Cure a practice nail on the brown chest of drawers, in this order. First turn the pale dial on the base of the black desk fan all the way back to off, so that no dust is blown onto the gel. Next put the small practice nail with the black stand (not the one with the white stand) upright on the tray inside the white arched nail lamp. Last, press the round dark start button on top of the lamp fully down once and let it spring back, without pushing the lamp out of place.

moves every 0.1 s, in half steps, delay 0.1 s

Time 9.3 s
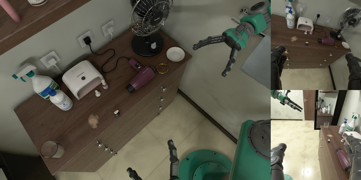C564 R563642349422529444439490579126t500425646i512574647m488574647e636579347 L504644261464550579580474554126t500575645i512426647m488426647e565588158

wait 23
R494502501500506496500t500502500i500498500m500498500
R487504505501512492500t500508500i500493500m500493500e509492479
R479504506502520486500t500512500i500488500m500488500e514488465
R471504509502526482500t500511500i500489500m500489500
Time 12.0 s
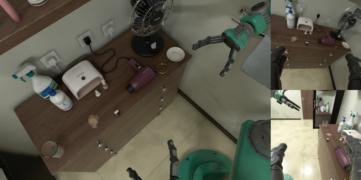C564 R561643350421532449443492582122t500430646i512569647m488569647e637578343 L504644261464550579580474554126t500575645i512426647m488426647e565588158

R467506510503532478500t500509499i500489499m500489499
R467508510505534478500t500507500i500489500m500489500
R469508510505532478500t500505500i500489500m500489500
R469510510504532480500t500505500i500488500m500488500
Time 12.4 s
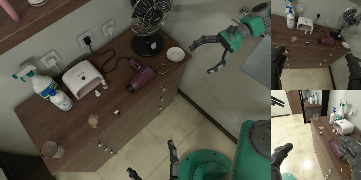C564 R555645352417543465460497591099t500441646i512556647m488556647e634574333 L504644261464550579580474554126t500575645i512426647m488426647e565588158

R466510512506534481500t500506500i500489500m500489500
R466514514508534481500t500508500i500489500m500489500
R468514516508534481500t500509500i500488500m500488500
R468516516508536483500t500509500i500489500m500489500
